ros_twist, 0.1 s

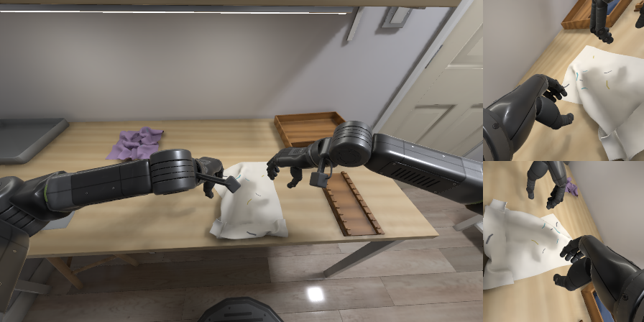R 476 -147 88, 4 0 -100, 64 77 2, 40, tips 15 19 124, 21 75 125, 4 75 125, -12 75 122, -28 77 109. L 467 57 80, 4 0 -100, -95 30 -4, 41, tips 15 -19 124, 21 -75 126, 4 -75 125, -13 -74 122, -27 -77 110. Base. Head -3 36. Camera 167 -5 498, 69 -4 -72, -5 -100 1

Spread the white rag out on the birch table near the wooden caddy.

right_twist: {linear: {x: 0.096, y: -0.014, z: -0.002}, angular: {x: 0.01, y: 0.01, z: -0.21}}
right_gripper: {position: 0.040}
right_thumb: {thumb_x: 0.000, thumb_y: 0.000, thumb_z: 0.000}
right_index: {index_x: 0.000, index_y: 0.000, index_z: 0.000}
right_middle: {middle_x: 0.000, middle_y: 0.000, middle_z: 0.000}
right_ring: {ring_x: 0.000, ring_y: 0.000, ring_z: 0.000}
right_little: {little_x: 0.000, little_y: 0.000, little_z: 0.000}
left_twist: {linear: {x: 0.069, y: 0.009, z: -0.006}, angular: {x: -0.07, y: 0.00, z: 0.50}}
left_gripper: {position: 0.041}
left_thumb: {thumb_x: 0.000, thumb_y: 0.000, thumb_z: 0.000}
left_index: {index_x: 0.000, index_y: 0.000, index_z: 0.000}
left_middle: {middle_x: 0.000, middle_y: 0.000, middle_z: 0.000}
left_ring: {ring_x: 0.000, ring_y: 0.000, ring_z: 0.000}
left_little: {little_x: 0.000, little_y: 0.000, little_z: 0.000}
cmd_vel: {linear: {x: 0.000, y: 0.000}, angular: {z: 0.00}}
head: {pan: 0.00, tilt: 0.00}
